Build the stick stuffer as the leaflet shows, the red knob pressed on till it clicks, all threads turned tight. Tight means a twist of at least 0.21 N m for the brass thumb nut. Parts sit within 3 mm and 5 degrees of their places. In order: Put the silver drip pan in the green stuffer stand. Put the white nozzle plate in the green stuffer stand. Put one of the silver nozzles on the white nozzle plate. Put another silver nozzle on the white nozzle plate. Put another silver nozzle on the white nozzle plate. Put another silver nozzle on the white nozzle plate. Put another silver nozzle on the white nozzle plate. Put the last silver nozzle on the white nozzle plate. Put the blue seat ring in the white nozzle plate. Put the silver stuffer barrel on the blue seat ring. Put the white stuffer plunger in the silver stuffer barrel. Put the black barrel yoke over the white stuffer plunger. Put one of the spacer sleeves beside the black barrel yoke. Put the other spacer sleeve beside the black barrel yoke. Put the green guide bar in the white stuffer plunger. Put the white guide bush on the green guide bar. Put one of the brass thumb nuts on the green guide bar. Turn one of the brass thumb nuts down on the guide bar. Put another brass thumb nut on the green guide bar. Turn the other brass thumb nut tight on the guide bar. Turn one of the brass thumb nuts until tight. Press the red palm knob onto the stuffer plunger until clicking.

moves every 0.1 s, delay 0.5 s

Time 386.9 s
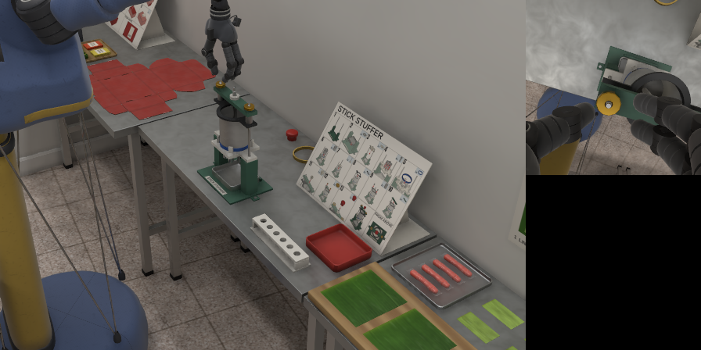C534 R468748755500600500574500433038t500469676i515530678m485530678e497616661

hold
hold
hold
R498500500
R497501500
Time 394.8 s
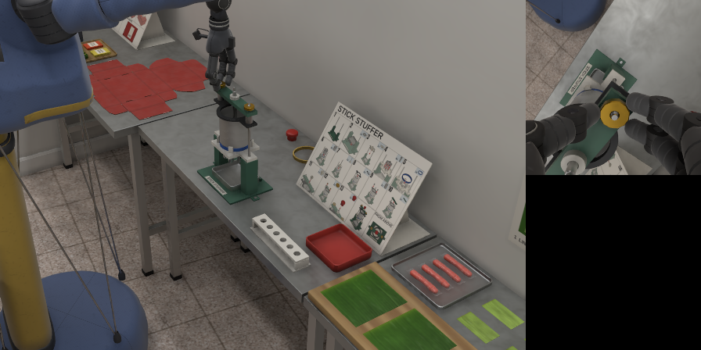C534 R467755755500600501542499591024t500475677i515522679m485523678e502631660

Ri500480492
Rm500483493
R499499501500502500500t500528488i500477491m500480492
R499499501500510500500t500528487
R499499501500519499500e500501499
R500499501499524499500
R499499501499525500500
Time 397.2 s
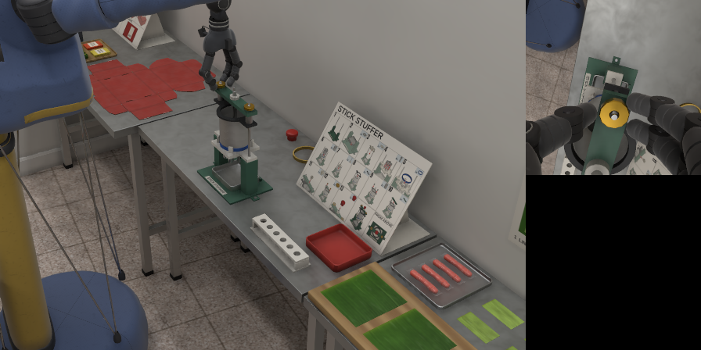C534 R467755755500600502572499569033t500470676i515525678m485527678e502633659

hold
R498497501500492500500t500502500m500499500
R498497502500483500500t500505499i500497500m500497500e499497499
R499498501500476500500t500500501i500499500m500500501
R500500500500473500500t500499500m500501500
R499501500500482500500
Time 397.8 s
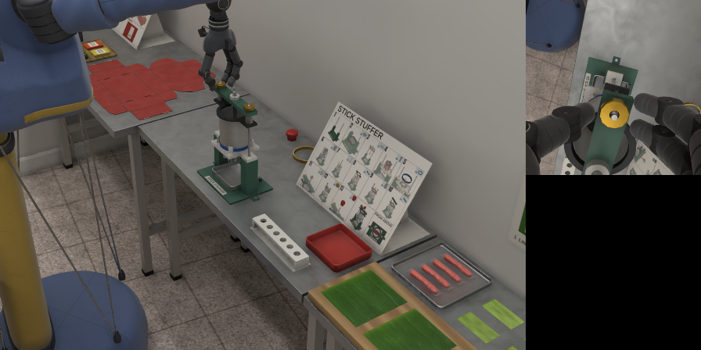C534 R467755755500600502572499569038t500469676i515530678m485529678e502633659

Rt500499500
hold
hold
R499498500499500499500
hold
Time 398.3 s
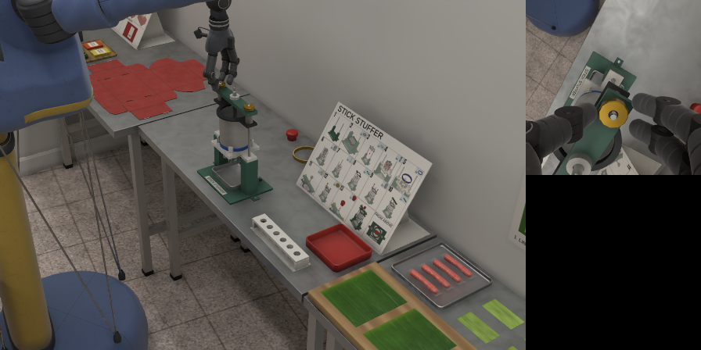C534 R467754755500600502546498589035t500471677i515529678m485529678e502631659

hold
hold
R498498500t500505500i500496500m500495500
hold
Rt500505500i500496500
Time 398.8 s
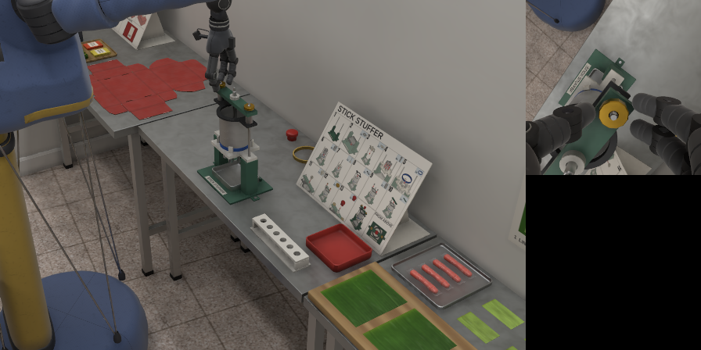C534 R467755755500600501541499591036t500470677i515529678m485529678e502631660

Rt500505500i500496500m500495500
Rt500505500i500496500
Rt500500499i500496500m500496500
Rt500499499i500496500m500495500
Ri500501500
Rt500501500i500500499m500500499
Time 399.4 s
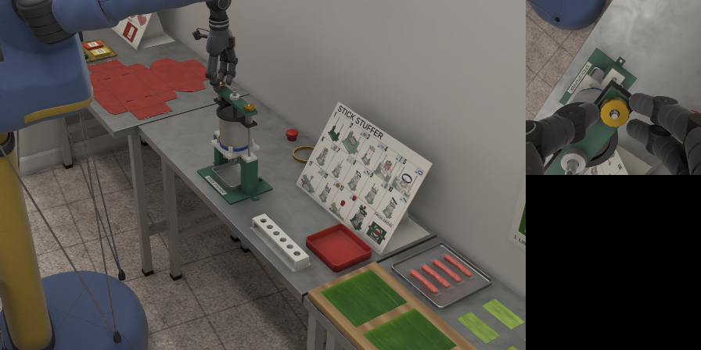C534 R467754755500600501541499591028t500474677i515525678m485525678e502631660

Rt500512496i500493497m500494497
Rt500521492i500485495m500487495
Rt500518493i500487496m500488496
Rt500519492i500486495m500486495
Ri500485495m500486495
R499499501500505500500t500520492
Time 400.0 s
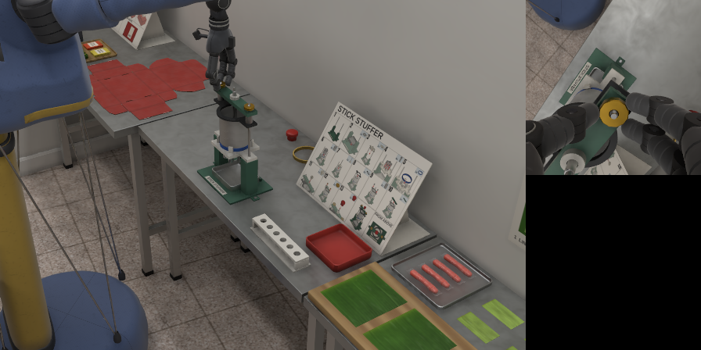C534 R467754755500600501541499591023t500475676i515522677m485520677e502631660

R499498501500514500500m500485495e500502496
R498498501500522500500t500522491i500484494m500484494
R498499501500526500500t500525489i500482493m500483493e500502497
R499499501500522500500t500527488i500480492m500481492
hold
Ri500481493
R500499500500501499500i500482493
